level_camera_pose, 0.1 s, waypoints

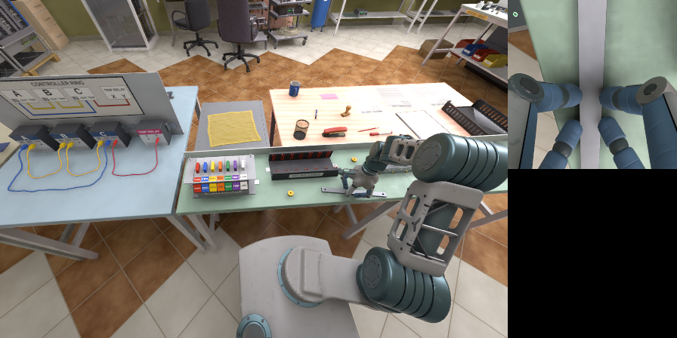R 446 719 406, 0 100 0, 76 0 65, 30, tips 0 -27 156, 23 0 157, 0 22 156, -28 0 157. Base. Camera 736, 0 81 59, 100 0 0
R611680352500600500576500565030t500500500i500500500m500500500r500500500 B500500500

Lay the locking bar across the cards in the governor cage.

R611676352500600500576500565015t500519492i473500485m500473485r528500485
